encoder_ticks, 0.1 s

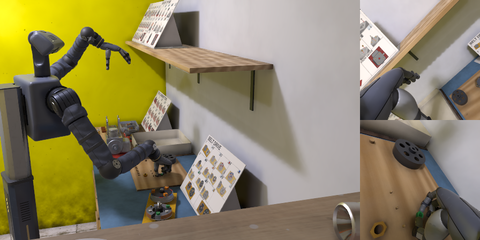R joints 18 31 -32 93 25 -57 17, 551 -204 805, 0 0 -100, 97 26 0, 3, tips 18 33 106, 19 59 108, 6 44 69, -9 40 62, -21 39 56. L joints 110 37 -60 113 80 -92 48, 469 71 1373, 25 -6 -97, -85 46 -24, 96, tips 15 12 123, 21 -106 124, 4 -106 125, -13 -107 122, -28 -104 102. Torso joints 770. Camera -460 -1789 1609, 56 79 -26, 81 -58 -1
2257,2401,1679,3106,2338,1400,2242,3,18,33,106,19,59,108,6,44,69,-9,40,62,-21,39,56,3302,2463,1368,3331,2959,1002,2593,96,15,12,123,21,-106,124,4,-106,125,-13,-107,122,-28,-104,102,770

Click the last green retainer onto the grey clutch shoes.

2258,2401,1679,3106,2338,1399,2242,0,18,36,105,19,55,106,6,44,67,-9,40,60,-21,40,54,3301,2463,1368,3331,2959,1003,2593,96,15,12,123,21,-106,124,4,-106,125,-13,-107,122,-28,-104,102,770
